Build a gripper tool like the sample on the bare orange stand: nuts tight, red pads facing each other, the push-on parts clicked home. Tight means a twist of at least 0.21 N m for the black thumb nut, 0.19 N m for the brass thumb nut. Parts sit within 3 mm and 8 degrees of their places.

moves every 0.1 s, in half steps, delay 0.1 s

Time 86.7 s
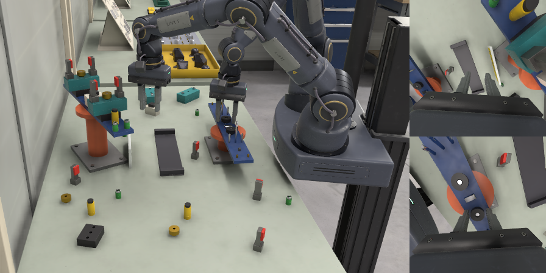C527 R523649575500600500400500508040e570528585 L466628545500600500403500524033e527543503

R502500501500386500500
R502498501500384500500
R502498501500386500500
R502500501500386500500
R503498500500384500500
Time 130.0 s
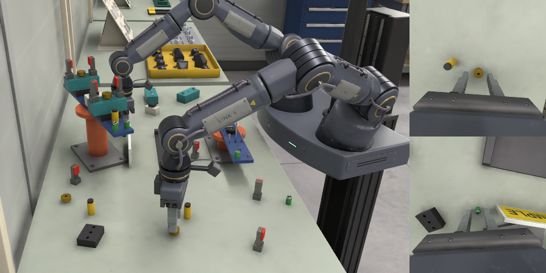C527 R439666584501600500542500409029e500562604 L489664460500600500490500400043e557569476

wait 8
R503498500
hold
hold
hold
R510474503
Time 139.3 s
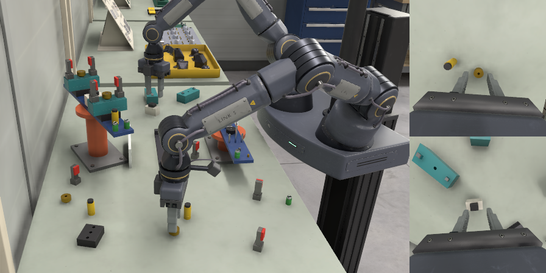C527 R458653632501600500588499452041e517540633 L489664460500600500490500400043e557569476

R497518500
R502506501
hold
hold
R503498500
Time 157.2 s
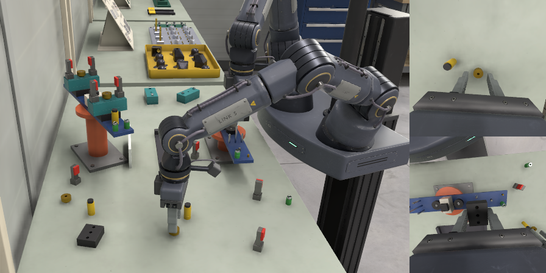C527 R529629541500600500517500401043e554522597 L489664460500600500490500400043e557569476

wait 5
R500498503
hold
hold
R502500504
hold
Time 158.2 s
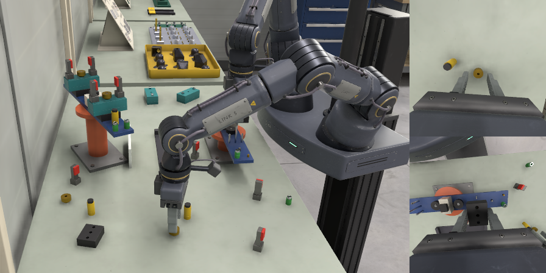C527 R529630541500600500517500401043e554522597 L489664460500600500490500400043e557569476

R500498503
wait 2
R502502501
R500506503
R502508504
R502508504
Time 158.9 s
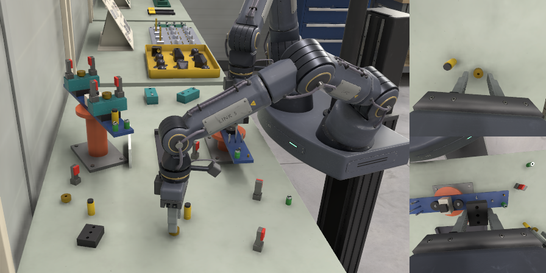C527 R529631541500600500517500401043e553523596 L489664460500600500490500400043e557569476

hold
R502500501
hold
hold
R500508503
R500520503
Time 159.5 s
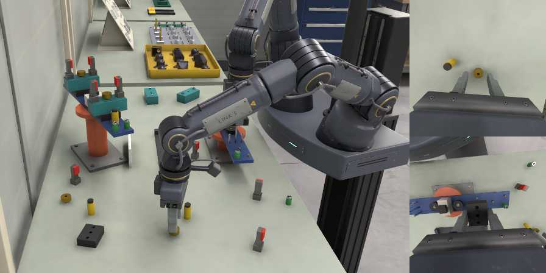C527 R529632541500600500517500401043e553523596 L489664460500600500490500400043e557569476

R502528501
R502528501
R502524504
R500520503
R502518501
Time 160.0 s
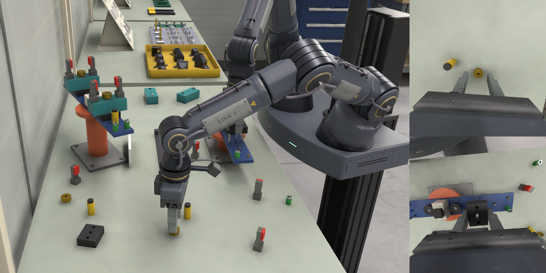C527 R529639541500600500517500401043e551525591 L489664460500600500490500400043e557569476

R502516501
R500516503
R500520503
R502522501
R502520501
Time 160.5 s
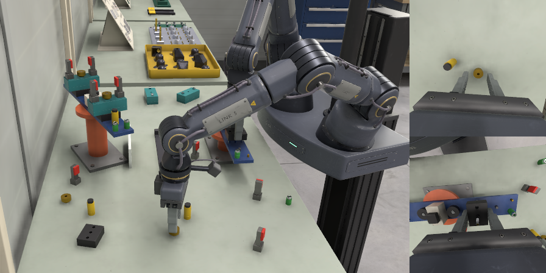C527 R529645541500600500517500401043e550527587 L489664460500600500490500400043e557569476

R502516501
R502510501
R502504501
hold
hold
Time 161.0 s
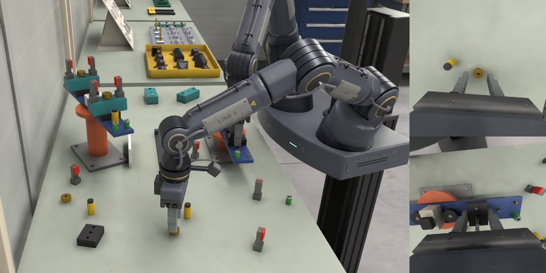C527 R529649541500600500517500401043e549528585 L489664460500600500490500400043e557569476

R502498501
hold
hold
hold
R502500501500500500510
R502500501500500500509
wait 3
R500498503
R500486503
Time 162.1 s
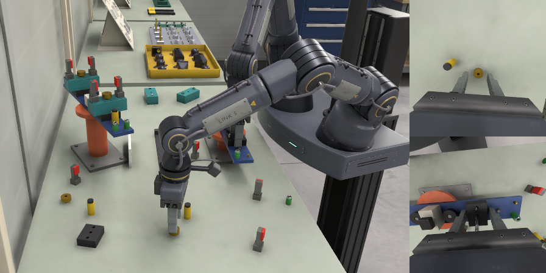C527 R529649541500600500517500401052e549528584 L489664460500600500490500400043e557569476

R499460504500504500500
R491434509500510500500
R474418519500520500500
R452422532500526500500
R433440543500530500500
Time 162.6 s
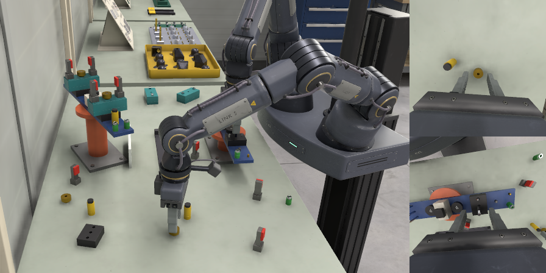C527 R526636543500600500509500400052e552524594 L489664460500600500490500400043e557569476

R417462551502534501510
R412482555502534501500
R405494557500532500500
R407504559500528500500
R411510557500526500500
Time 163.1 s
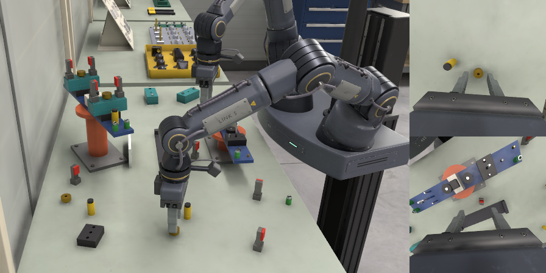C527 R503627556500600500479500402062e547523602 L489664460500600500490500400043e557569476

R411514559502524501500
R410516564500524503500
R416516570499526502500
R425516574500526500500
R426516583500526500500
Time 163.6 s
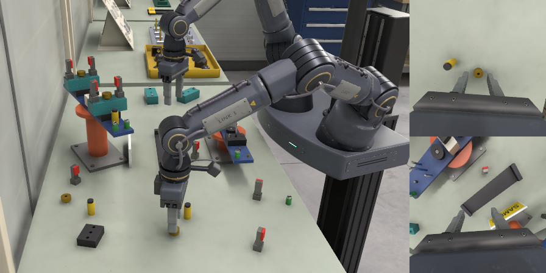C527 R479631572500600500456500410062e535528603 L489664460500600500490500400043e557569476

R434516586499526502500
R443516594500528503500
R452516598502528501500
R460518601500526500500
R470518601500526500500
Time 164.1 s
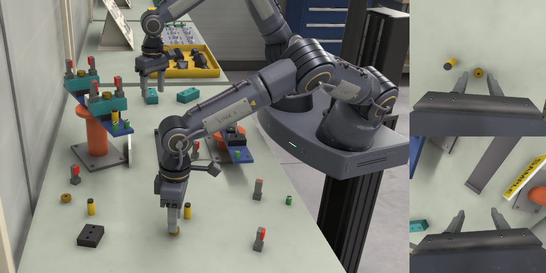C527 R461636596500600500435500424062e525533608 L489664460500600500490500400043e557569476

R477516604500526503500
R484514604500524503500
R491514609500524500500
R494516611500524500500
R497516611500526500500
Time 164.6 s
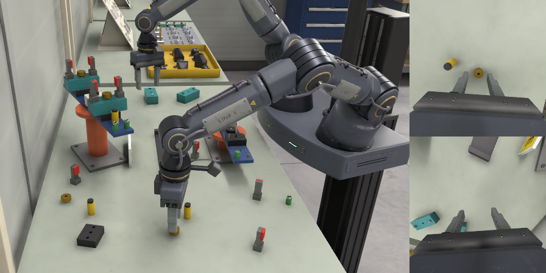C527 R454641624500600500419500442062e518537618 L489664460500600500490500400043e557569476

R498518609502528501500
R498522606502532501500
R498528602500532500500
R500534593500524500500
R500540579500518500500
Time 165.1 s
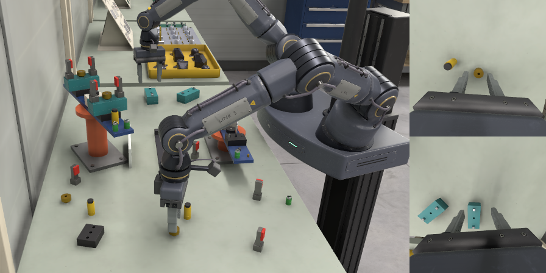C527 R453647654500600500406500466062e512543628 L489664460500600500490500400043e557569476

R500542552502514501500
R501540526502508501500
R501524506
R502510501
hold
